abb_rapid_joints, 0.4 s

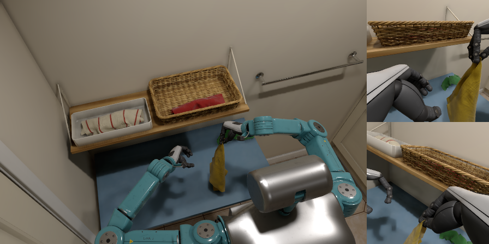R joints 84 19 -58 117 58 -91 83, 433 42 397, -9 41 -91, 98 20 0, 0, tips 10 46 123, 21 45 124, 2 51 127. L joints 75 80 -66 132 85 -44 61, 418 188 342, -7 -64 -77, -99 10 0, 37, tips 15 -21 124, 21 -73 125, 4 -73 125. Torso joints 352. Base. Camera -164 346 1386, 60 -14 -79, -27 -96 -3
T_ROB_R: MoveAbsJ [83.8,18.9,-58.2,116.5,58.4,-90.8,82.8], vmax, fine, tool0;
T_ROB_R: g_MoveTo 0.0;
T_ROB_R: Set_thumb [9.7,45.7,122.7];
T_ROB_R: Set_index [21.3,44.5,123.6];
T_ROB_R: Set_middle [2.3,51.1,127.0];
T_ROB_L: MoveAbsJ [74.8,79.7,-65.6,131.5,84.6,-43.6,61.4], vmax, fine, tool0;
T_ROB_L: g_MoveTo 36.7;
T_ROB_L: Set_thumb [15.2,-21.2,124.3];
T_ROB_L: Set_index [20.9,-72.8,125.2];
T_ROB_L: Set_middle [4.4,-72.9,125.2];
Set_torso [352.4];
Set_base [0.0,0.0,0.0];

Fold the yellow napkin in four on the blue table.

T_ROB_R: Set_thumb [20.3,79.1,103.4];
T_ROB_R: Set_index [17.3,22.6,110.6];
T_ROB_R: Set_middle [5.8,34.8,116.9];
T_ROB_L: g_MoveTo 36.5;
T_ROB_L: Set_thumb [15.0,-20.9,124.1];
T_ROB_L: Set_index [20.9,-73.3,125.2];
T_ROB_L: Set_middle [4.4,-73.4,125.3];
Set_base [0.2,0.0,0.0];
